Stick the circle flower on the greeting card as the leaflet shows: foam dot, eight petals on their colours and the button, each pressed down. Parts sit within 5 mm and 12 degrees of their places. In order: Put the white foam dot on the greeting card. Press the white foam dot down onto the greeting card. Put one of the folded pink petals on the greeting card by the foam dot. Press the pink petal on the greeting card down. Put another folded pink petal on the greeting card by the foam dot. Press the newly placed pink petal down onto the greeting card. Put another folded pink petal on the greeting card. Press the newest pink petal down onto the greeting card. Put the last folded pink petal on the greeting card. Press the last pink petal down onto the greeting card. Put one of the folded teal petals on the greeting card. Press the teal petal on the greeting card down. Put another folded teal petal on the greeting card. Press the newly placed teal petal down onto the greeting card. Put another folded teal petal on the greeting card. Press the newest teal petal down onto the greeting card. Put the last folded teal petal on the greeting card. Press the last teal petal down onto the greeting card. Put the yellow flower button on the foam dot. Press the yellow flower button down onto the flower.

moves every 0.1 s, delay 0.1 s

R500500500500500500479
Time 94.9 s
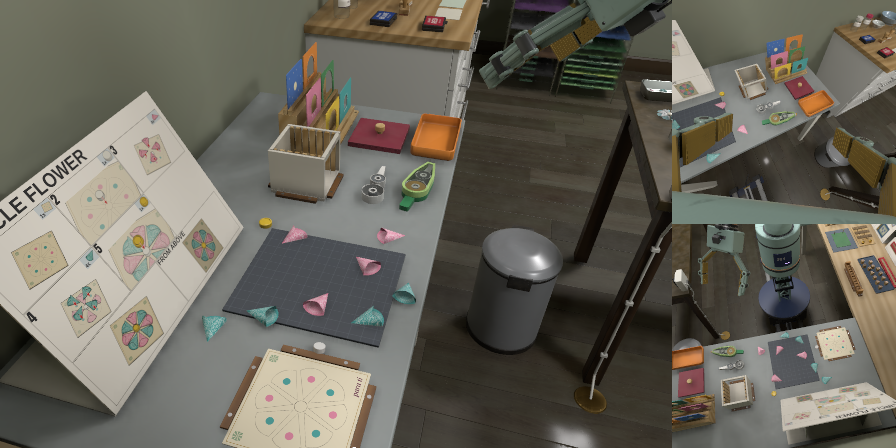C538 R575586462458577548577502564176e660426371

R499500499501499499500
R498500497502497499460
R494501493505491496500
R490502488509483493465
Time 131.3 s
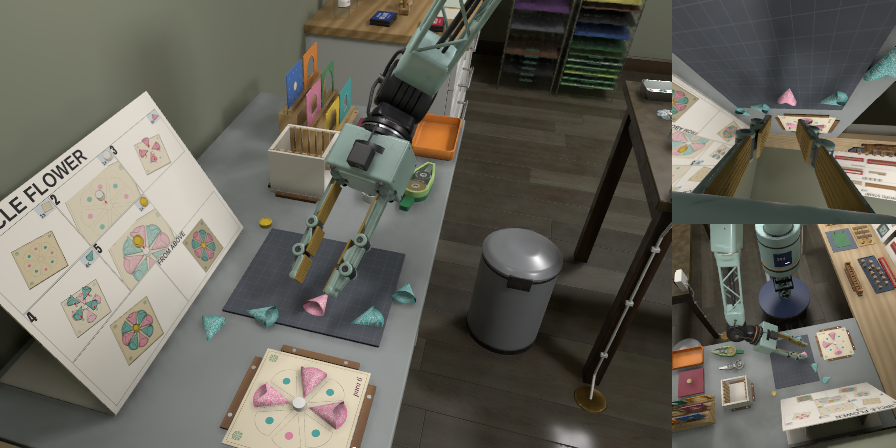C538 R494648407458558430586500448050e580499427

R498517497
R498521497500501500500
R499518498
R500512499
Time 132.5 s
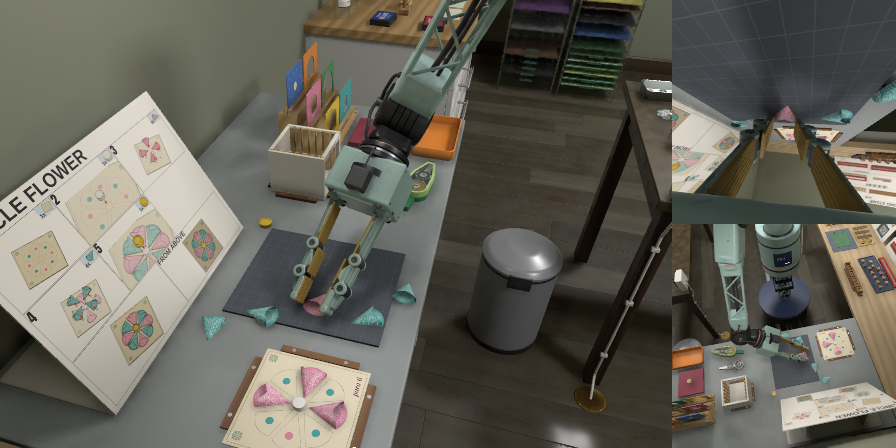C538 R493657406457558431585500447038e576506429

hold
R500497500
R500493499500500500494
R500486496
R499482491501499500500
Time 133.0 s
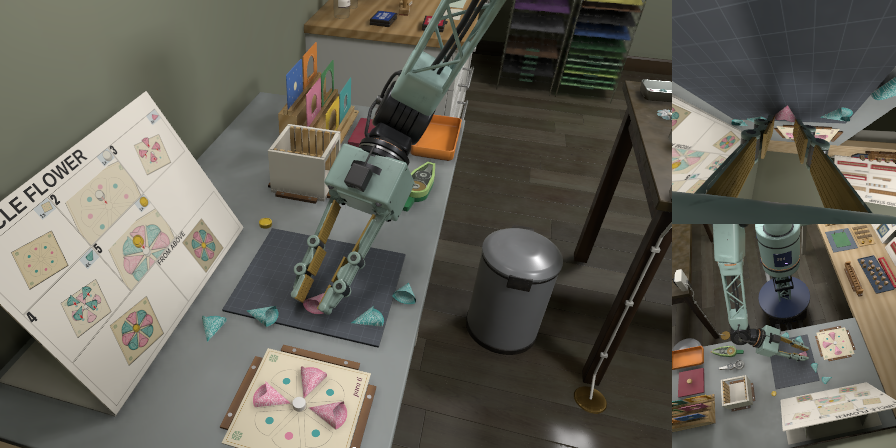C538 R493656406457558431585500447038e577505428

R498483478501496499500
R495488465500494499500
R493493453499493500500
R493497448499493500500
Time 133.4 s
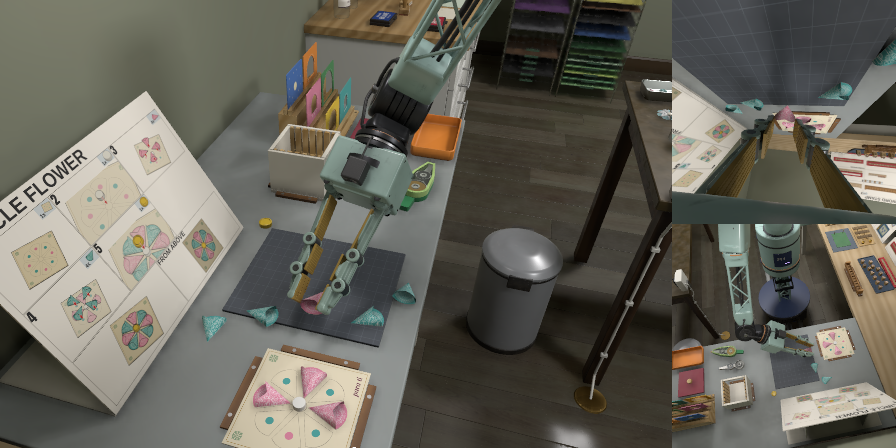C538 R492649396460559430587500451038e576498421

R493499446499492500500
R493500447499492500500
R493502447499492501500
R493504447499493501500
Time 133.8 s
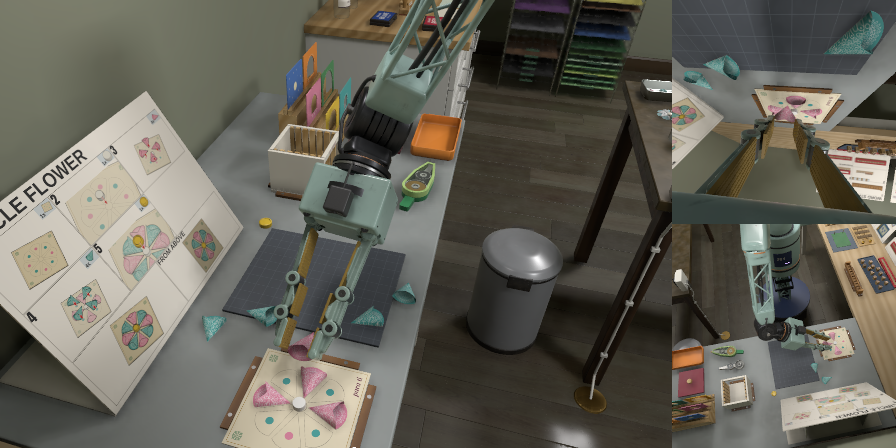C538 R489648370470559425593500462038e567497404

R494507452499494500500
R495509459499494500500
R497508474
R498506487499498501500
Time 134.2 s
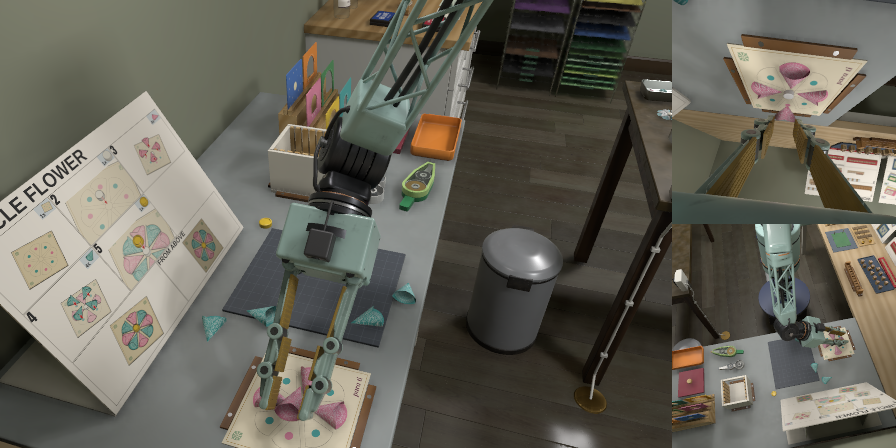C538 R486651352477558422596499471038e561500395

R500502496
hold
hold
R500500501
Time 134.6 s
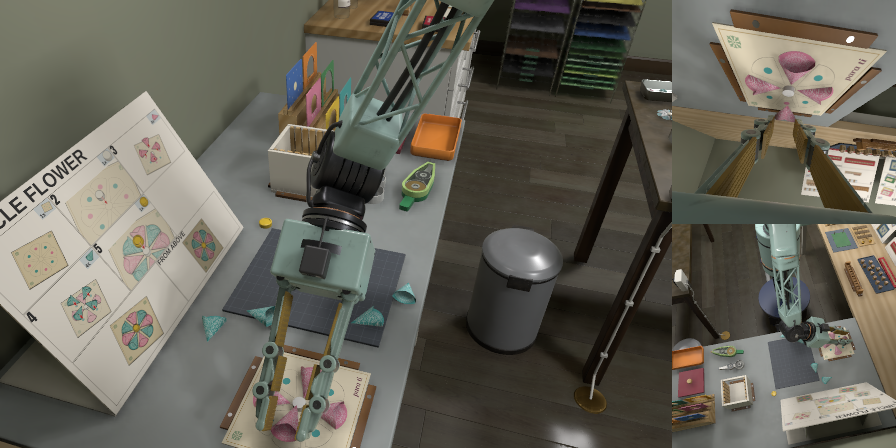C538 R486653349477557421596500472038e559501394

R500501500
R500506500500501500500
R499511500500502500500
R499513500500502500500
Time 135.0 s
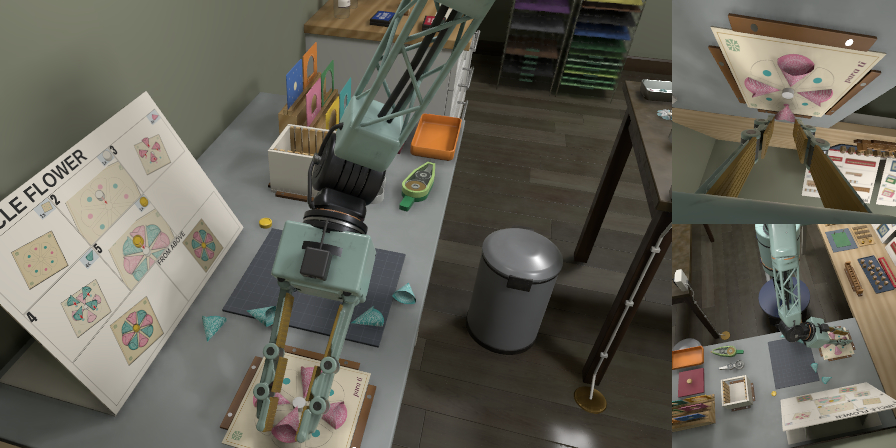C538 R486654349477557422596500472038e559502394

R500511500
R500506500
R500502500501501500510
R500500500501500500508
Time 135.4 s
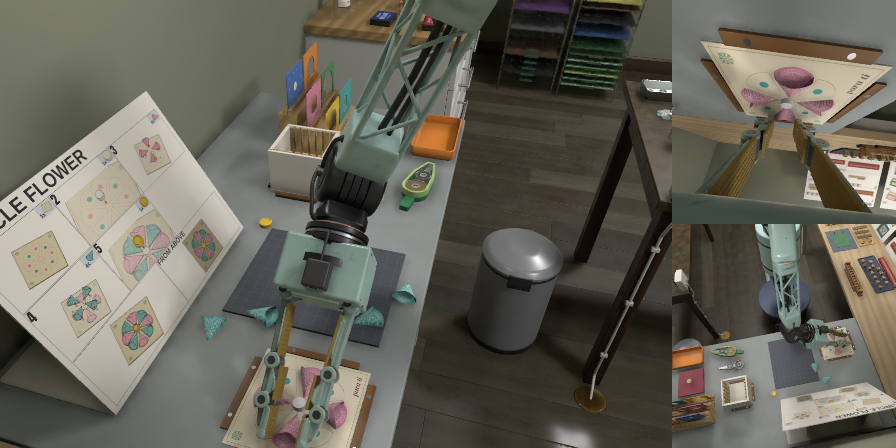C538 R486658349475557422595500470038e557505394

hold
R500501500
R500499500
R500494500
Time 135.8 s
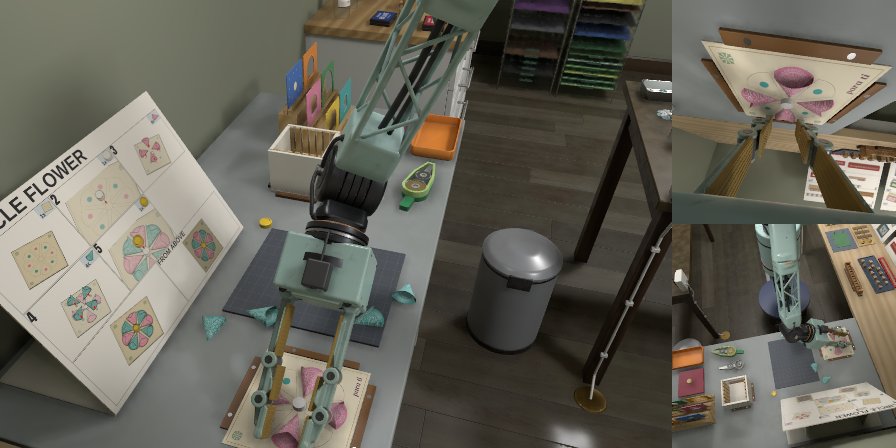C538 R486658349476558422596500470046e557505394

R502489500
R508490501
R514495503
R518499503
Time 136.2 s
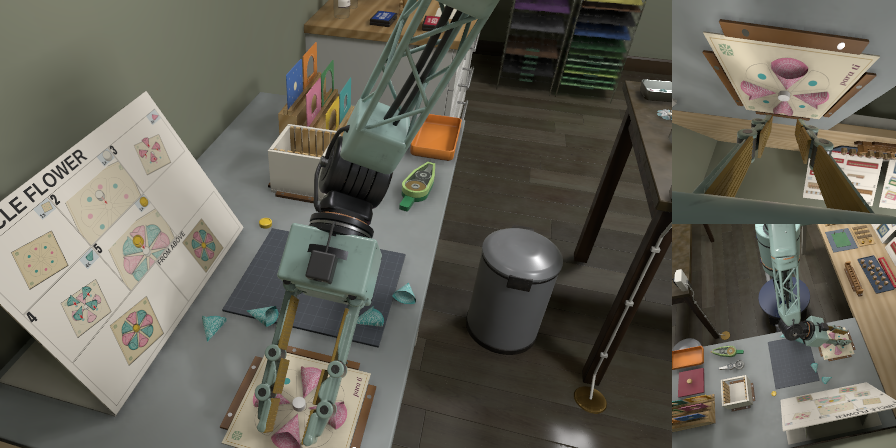C538 R489655349475558422595500470046e560501394

R518502503
R511504502
R504506501
R500506500
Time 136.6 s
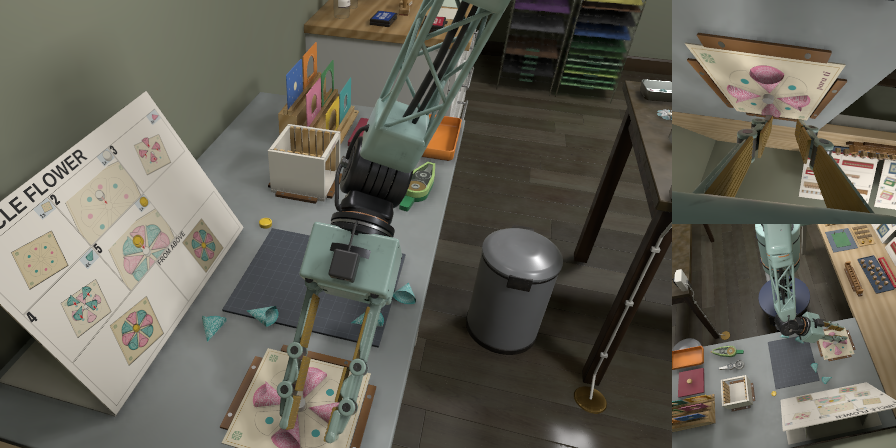C538 R494656350475558422595501470046e561500396

R499504500
hold
hold
hold
R500498500
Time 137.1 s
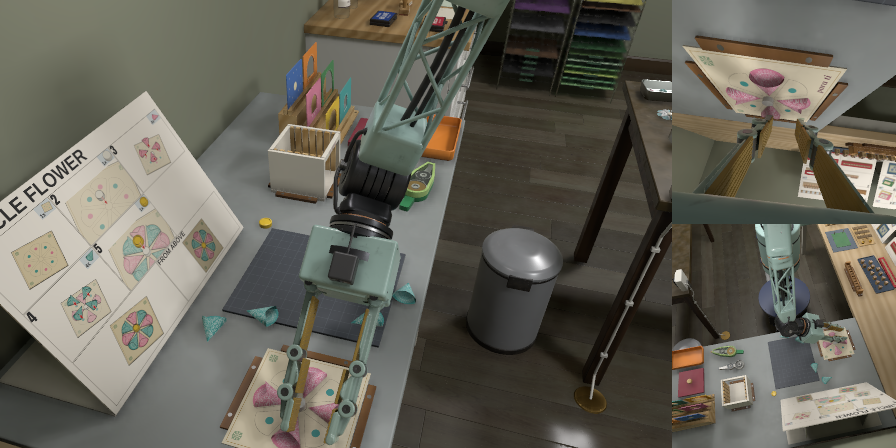C538 R494656350475557422596501470046e561501397

R500493501500501499500
R502486503500502499500
R505482508500504500504
R511484520500510500500
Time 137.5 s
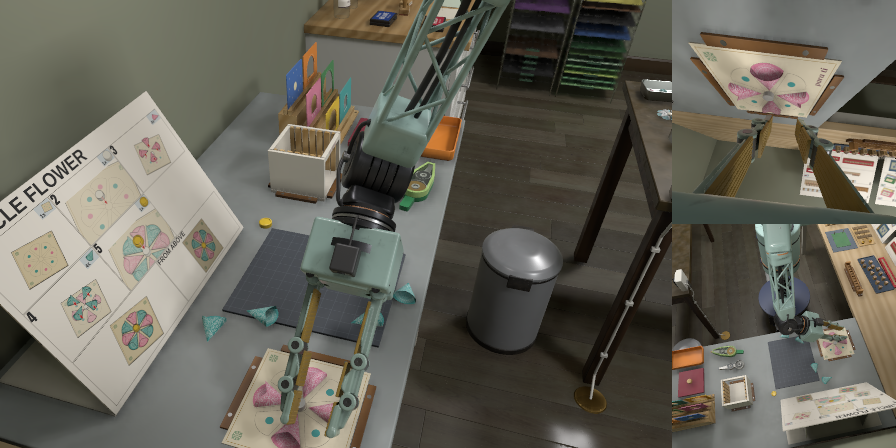C538 R495652351474558423595500468046e562498396

R517488532500517499500
R522493542500522500500
R525496547501525500500
R526499549501526499500
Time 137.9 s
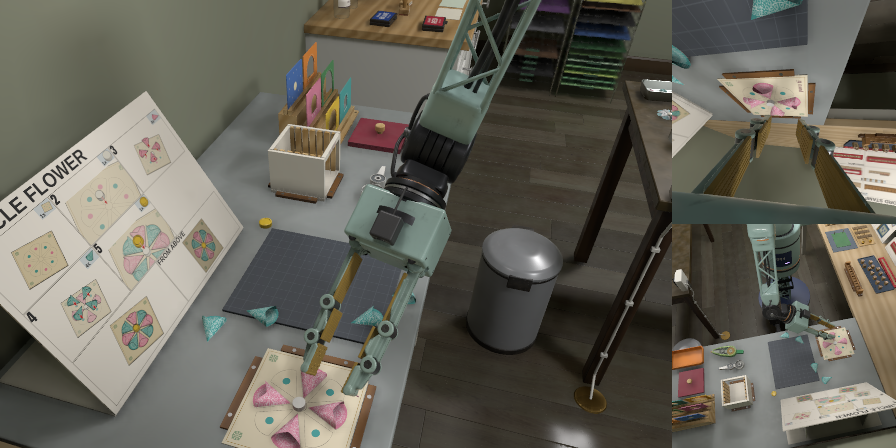C538 R504648369450558435579500439050e576486406

R526500548501525499500
R525501548501525499500
R525500547501525498500
R522501542501523498500
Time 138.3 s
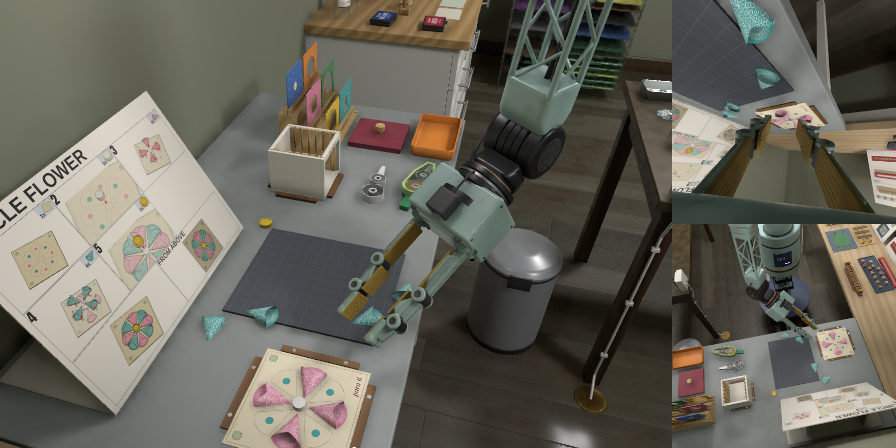C538 R515647390430558459551500414050e587481416

R518501536501520499500
R511501524501514499500
R505500512501507499500
R500500504
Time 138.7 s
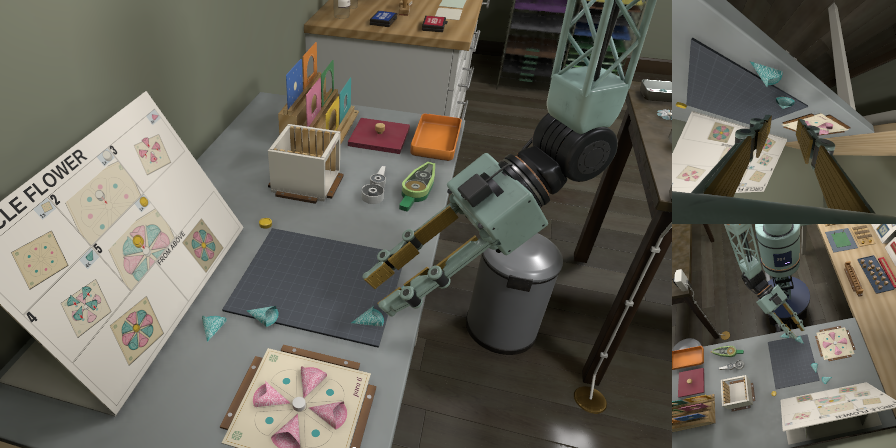C538 R521648401423559474531500405050e591480419

R499500501501501500500
hold
hold
hold
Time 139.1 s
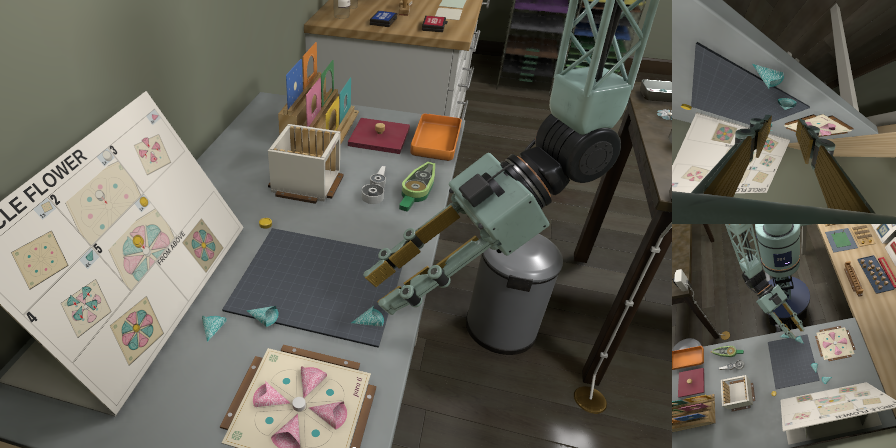C538 R521648401423559476530500405050e590480419

hold
R498508499
R497517499499501500500
R496521499
R498519499500501500500
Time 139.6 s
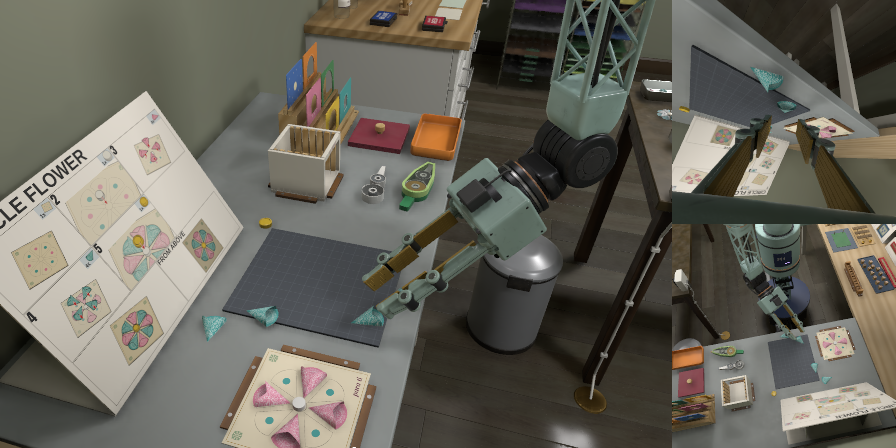C538 R520653401423559476530499405050e586486421

R499513500
R500507500500501500483
hold
hold
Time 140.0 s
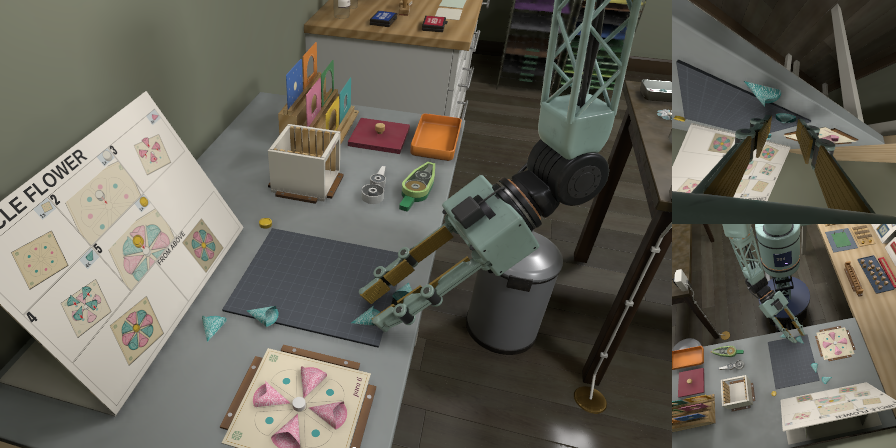C538 R520657401423559476529500404050e584489422

hold
hold
hold
R500500500500500500494
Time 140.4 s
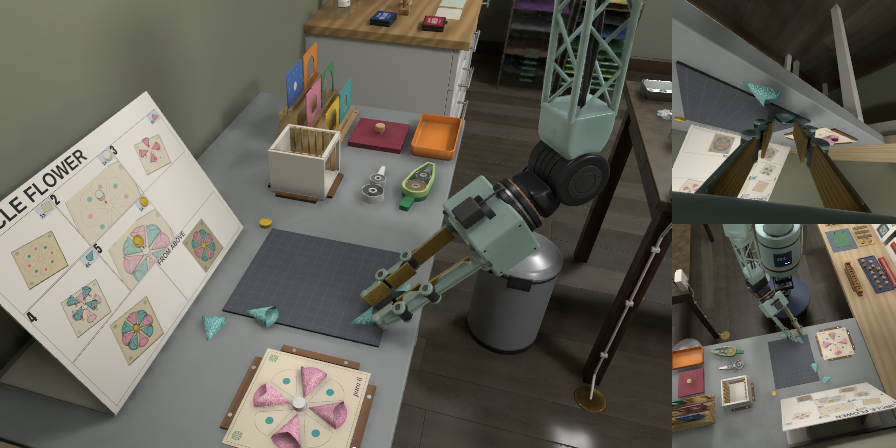C538 R520657401423559476529499404038e584489422

R500497500
R500493499
R498486496
R495481491501498499500
R488483478502496496500
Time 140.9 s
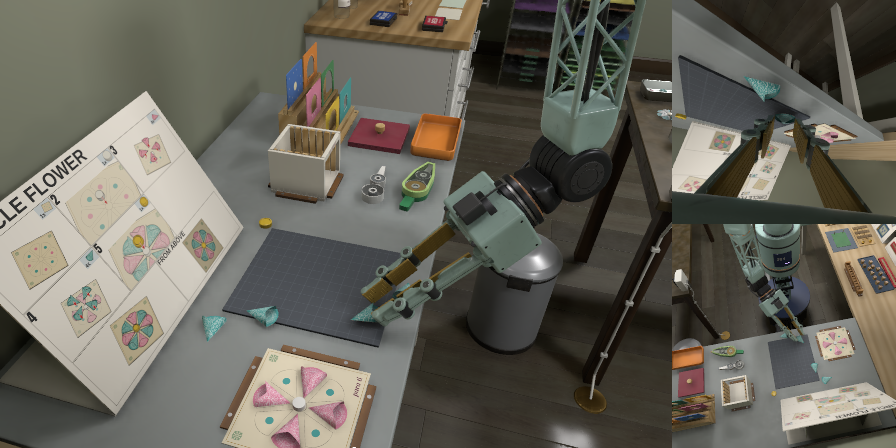C538 R519653400423559476529499404038e586484418

R480487464502493494500
R474493453503492492500
R473497449504491491500
R474501450504491491500
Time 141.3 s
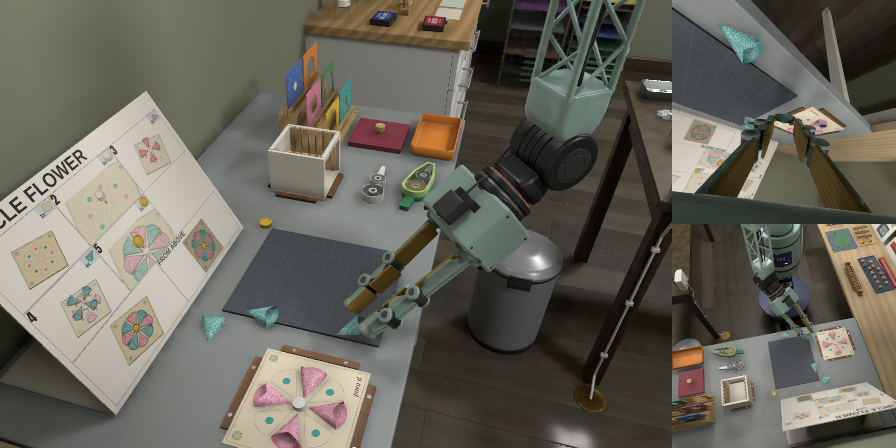C538 R510648383431567471539500408038e582474397

R478503458504493492500
R486503473503495495500
R493502486502497498500
R498501496
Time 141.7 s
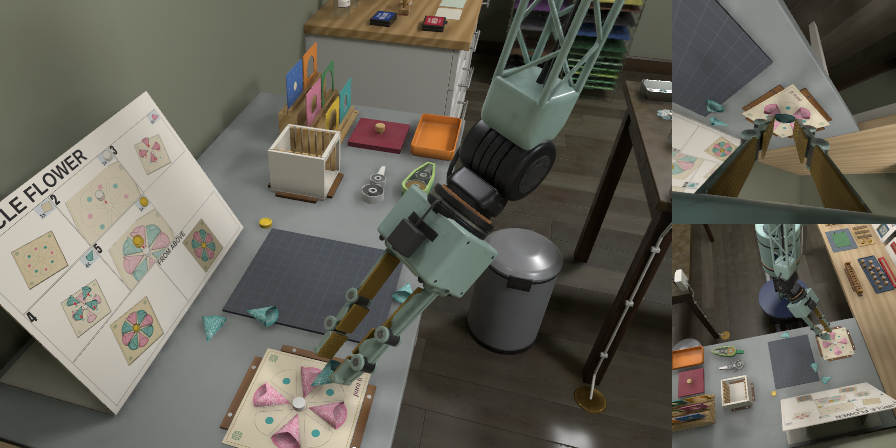C538 R502650367442575469548500412038e579472383

R499501499500500500500
hold
R500500500
R500501500
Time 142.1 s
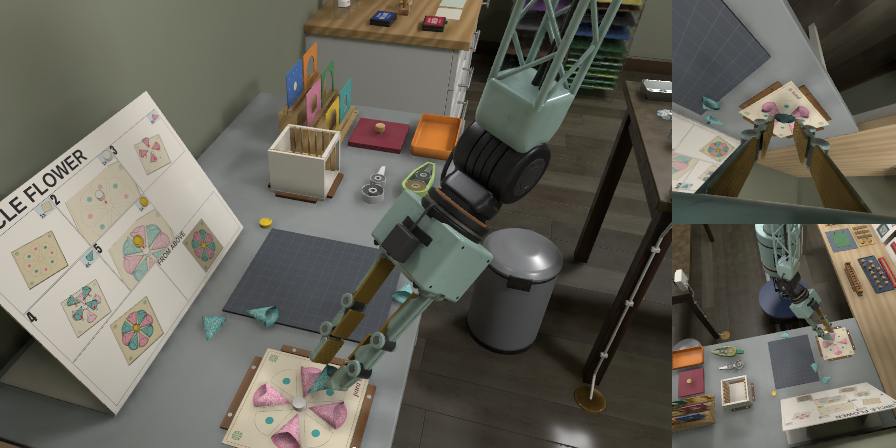C538 R502650367442575469548500412038e578472383

R500505500500499499500
R500510500501499498500
R500511500501499497500
R500510499501500498500
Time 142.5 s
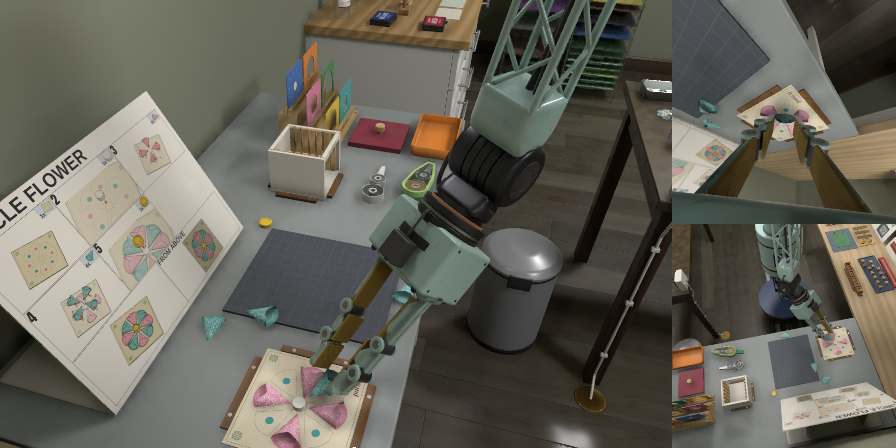C538 R502653367444577468549500413038e577474383

R500506500
R500503500501500500510
R500500500500500500507
hold
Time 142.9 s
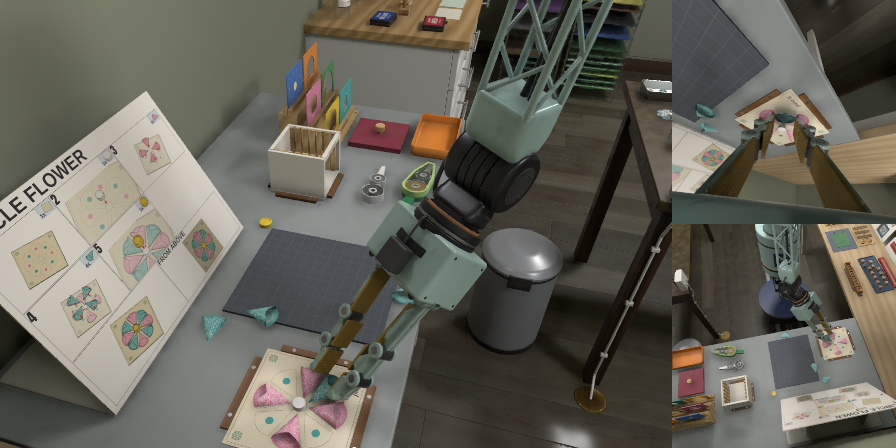C538 R502655367445577469549500413047e576475383

hold
hold
R500499500
R499497501500500501500
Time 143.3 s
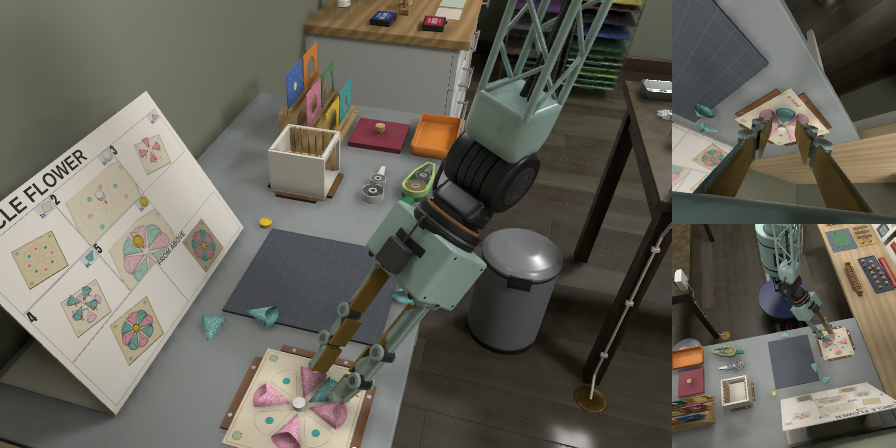C538 R501655367445577469549500413045e576475383

R497497505497500505500
R494498510494500510500
R491502514492500515500
R491503514491500516500
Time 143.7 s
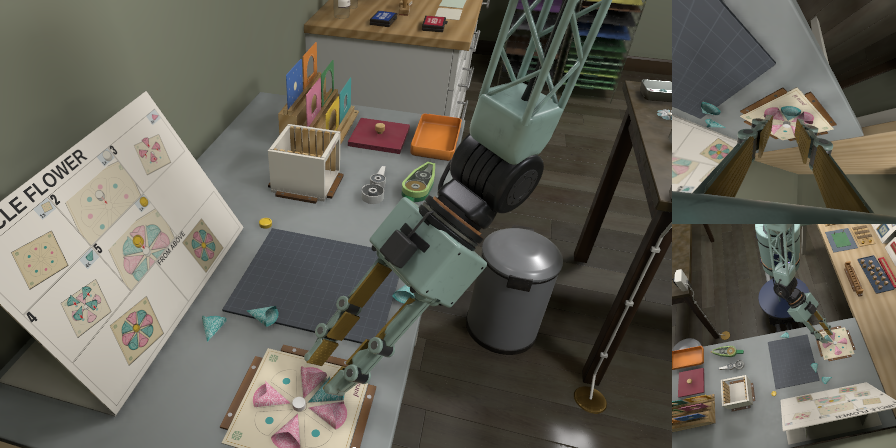C538 R500654370438570465549500413045e575478388

R494506511494500511500
R498506504497500505500
R500505500
R500504501
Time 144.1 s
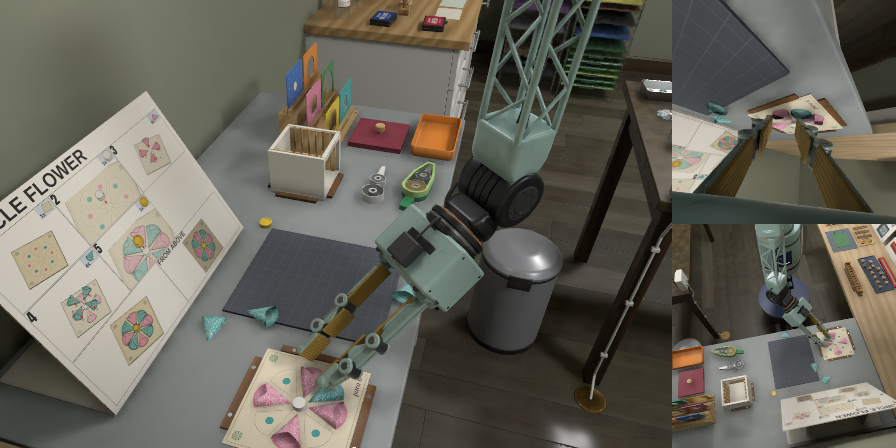C538 R498656373430559461549500413045e571489399

hold
hold
R500499500
R500494501
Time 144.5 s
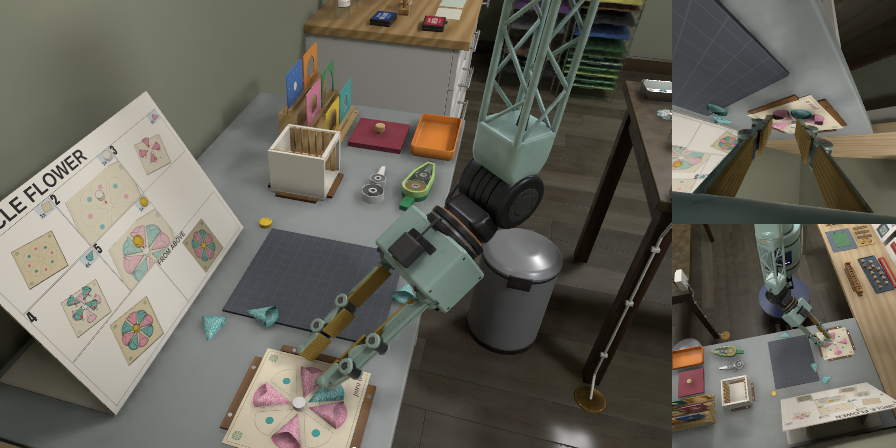C538 R498656373429559460549499413045e570490400

R503486503501498500500
R507481508501495501505
R516484520501489502500
R525489532501484502500
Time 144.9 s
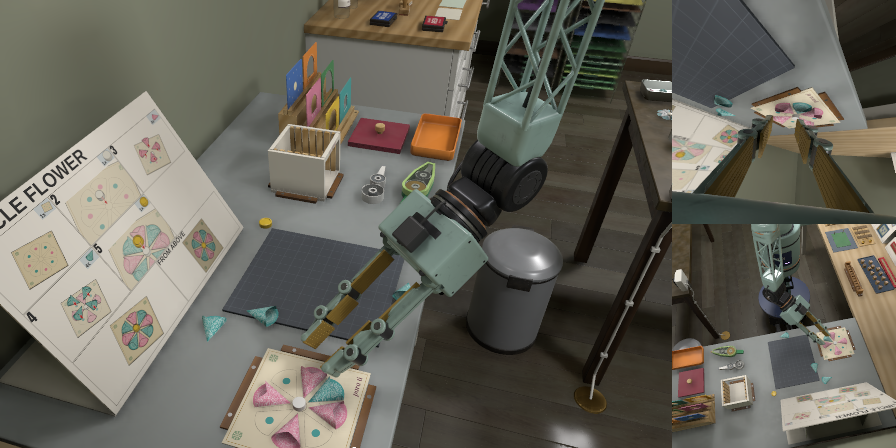C538 R501650377432559456555502417046e577484404

R531493539501480503500
R533497539501478503500
R534500541501477503500
R535501543501477504500
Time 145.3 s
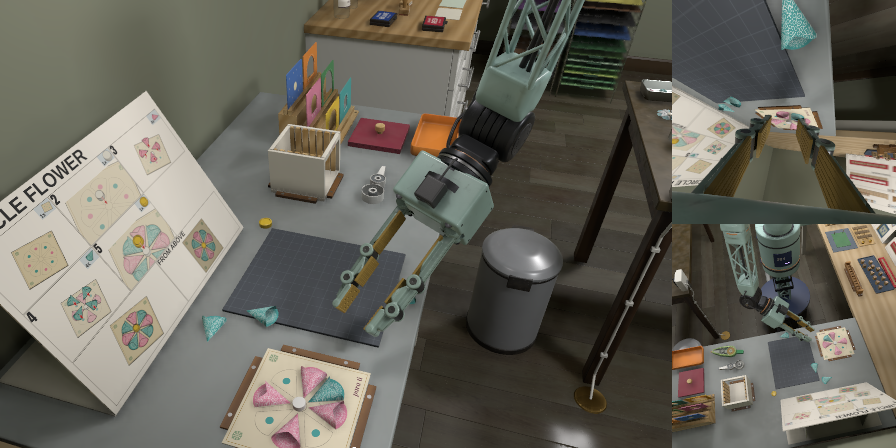C538 R515647394445557439577508437050e588486423

R535502543500477504500
R533503540500478503500
R529502535500481502500
R519502523500487501500
